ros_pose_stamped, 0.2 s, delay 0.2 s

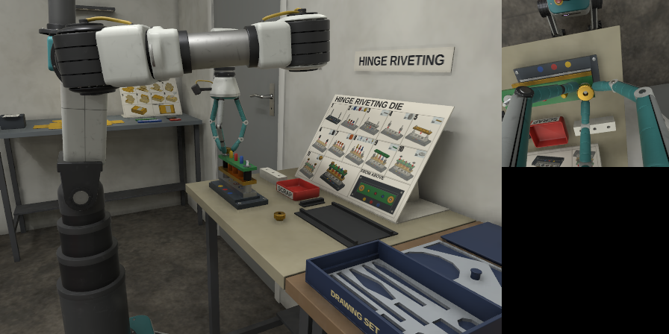R 398 48 124, 0 0 -100, 61 79 0, 25, tips 0 -18 200, 16 10 200, -17 10 200. Base. Camera 28 -931 356, 40 88 -27, 91 -42 0
pose: {position: {x: 0.3982, y: 0.0477, z: 0.1240}, orientation: {x: 0.323, y: 0.946, z: 0.000, w: 0.000}}
gripper: {position: 0.0250}
thumb: {thumb_x: 0.0000, thumb_y: -0.0183, thumb_z: 0.2001}
index: {index_x: 0.0162, index_y: 0.0097, index_z: 0.1998}
middle: {middle_x: -0.0169, middle_y: 0.0097, middle_z: 0.2000}
base: {forward: 0.0000, left: 0.0000, turn_left: 0.000}

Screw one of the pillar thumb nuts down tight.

pose: {position: {x: 0.3987, y: 0.0480, z: 0.1225}, orientation: {x: 0.648, y: 0.761, z: 0.000, w: -0.001}}
gripper: {position: 0.0059}
thumb: {thumb_x: 0.0000, thumb_y: 0.0043, thumb_z: 0.1912}
index: {index_x: -0.0104, index_y: -0.0052, index_z: 0.1880}
middle: {middle_x: 0.0099, middle_y: -0.0066, middle_z: 0.1883}
base: {forward: 0.0000, left: 0.0001, turn_left: 0.000}
